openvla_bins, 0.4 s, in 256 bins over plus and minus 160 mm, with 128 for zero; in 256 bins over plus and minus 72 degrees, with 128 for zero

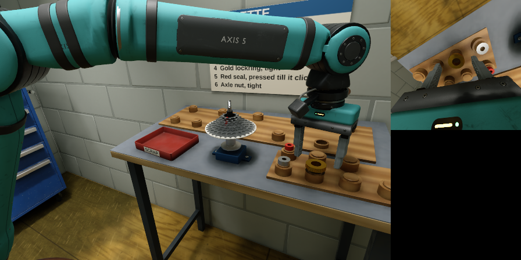R 268 57 495, 10 91 41, -70 -23 67, 71. Base. Camera 351, -10 -91 -41

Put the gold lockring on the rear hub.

128 127 129 128 128 128 165 128 128 128
